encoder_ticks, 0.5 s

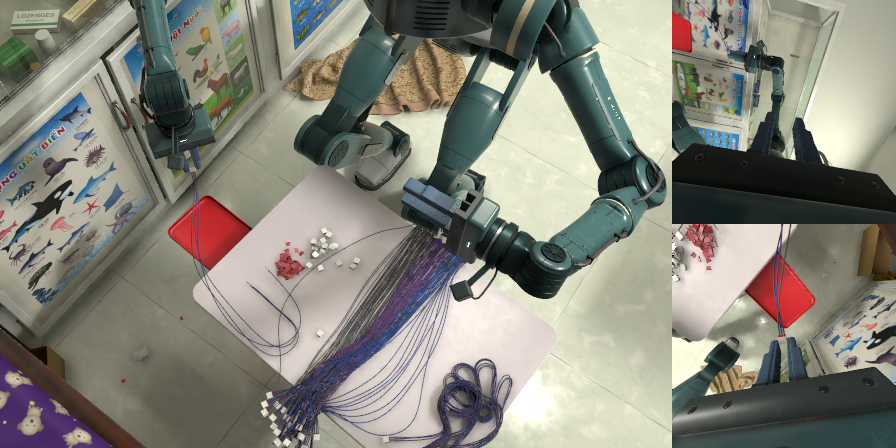R joints 86 42 -93 91 87 -84 -5, 502 -205 660, 0 0 -100, 82 -58 0, 11. L joints 38 56 -17 92 147 -78 25, 452 234 911, 1 -100 0, -1 0 100, 26. Torso joints 146. Camera 935 471 1820, -37 -29 -88, -59 81 -2
3024,2523,985,3087,3033,1097,1993,11,2486,2688,1852,3094,3721,1157,2330,26,146

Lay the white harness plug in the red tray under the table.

2905,2496,931,2994,2960,1238,1929,8,2487,2688,1852,3094,3721,1157,2331,26,146
